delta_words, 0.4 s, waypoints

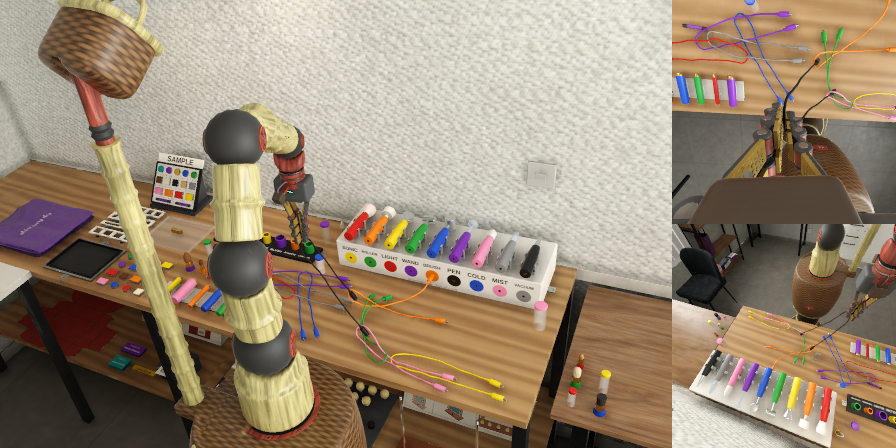R -201 1002 1419, -1 100 -1, 93 0 -37, 3. Base. Camera 1319, -6 57 82, 99 11 0

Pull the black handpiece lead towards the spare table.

R right 6 up 13 near 2 tipaway 0 close 3 B500500500
